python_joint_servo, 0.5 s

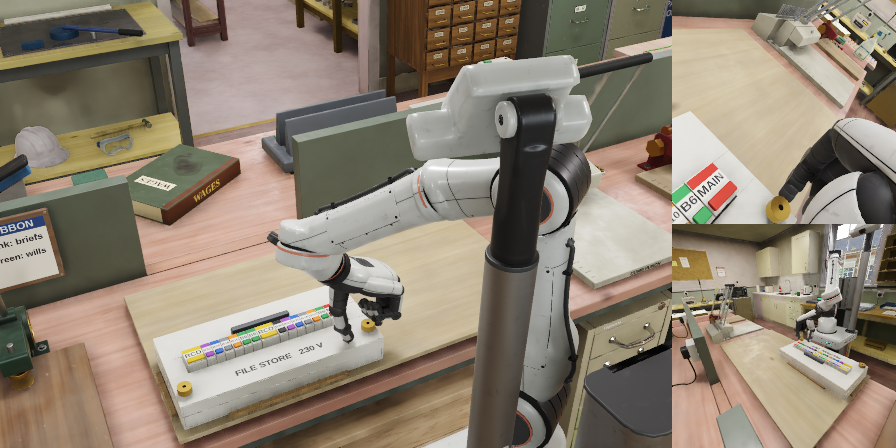R joints -32 -4 129 -62 87 102, 426 73 105, 1 -1 -100, 21 -98 1, 30, tips 21 32 176, 21 104 178, 9 62 105, -14 57 94, -30 56 84. Torso joints 424. Base. Camera -524 566 1009, 77 -36 -53, -44 -90 -3
arm.servo_j([-0.565, -0.068, 2.254, -1.085, 1.519, 1.779])
arm.gripper.move(0.030)
arm.move_thumb(0.021, 0.032, 0.176)
arm.move_index(0.021, 0.104, 0.178)
arm.move_middle(0.009, 0.062, 0.105)
arm.move_ring(-0.014, 0.057, 0.094)
arm.move_little(-0.030, 0.056, 0.084)
torso.move(0.424)
base.move(0.000, 0.000, 0.000)

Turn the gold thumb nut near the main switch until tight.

arm.servo_j([-0.656, -0.055, 2.241, -1.066, 1.571, 1.819])
arm.gripper.move(0.027)
arm.move_index(0.022, 0.098, 0.177)
arm.move_little(-0.030, 0.055, 0.084)
